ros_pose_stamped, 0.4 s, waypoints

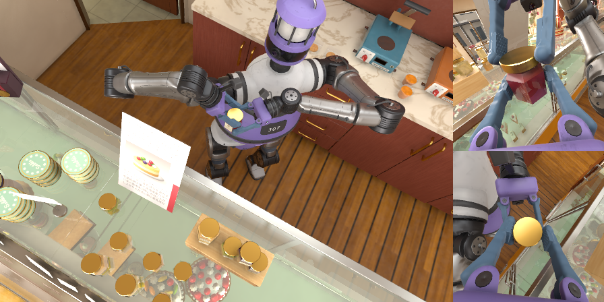R 230 -237 1386, 18 61 -77, 96 -28 0, 49. L 231 -239 1334, 11 -99 -10, -99 -11 0, 55. Camera 663 -476 2248, -34 19 -92, 27 96 10
right_pose: {position: {x: 0.2302, y: -0.2373, z: 1.3858}, orientation: {x: -0.754, y: -0.563, z: -0.270, w: 0.203}}
right_gripper: {position: 0.0495}
left_pose: {position: {x: 0.2311, y: -0.2395, z: 1.3340}, orientation: {x: 0.554, y: -0.494, z: 0.500, w: 0.447}}
left_gripper: {position: 0.0546}

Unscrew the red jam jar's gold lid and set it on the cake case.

right_pose: {position: {x: 0.2294, y: -0.2363, z: 1.3869}, orientation: {x: -0.618, y: -0.710, z: -0.220, w: 0.256}}
right_gripper: {position: 0.0399}
left_pose: {position: {x: 0.2310, y: -0.2399, z: 1.3335}, orientation: {x: 0.554, y: -0.495, z: 0.499, w: 0.447}}
left_gripper: {position: 0.0447}
